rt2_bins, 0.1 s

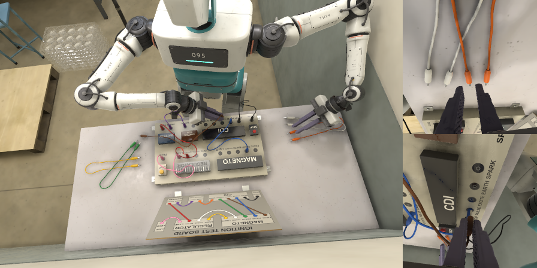R 232 84 98, -16 66 -73, -97 -23 0, 10. L 221 434 46, 29 -54 -79, 89 46 0, 21. Base. Camera 666 150 1017, -34 -14 -93, -16 98 -9

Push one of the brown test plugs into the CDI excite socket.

0 128 128 124 128 128 128 255 128 128 128 128 128 128 213 128 128 128
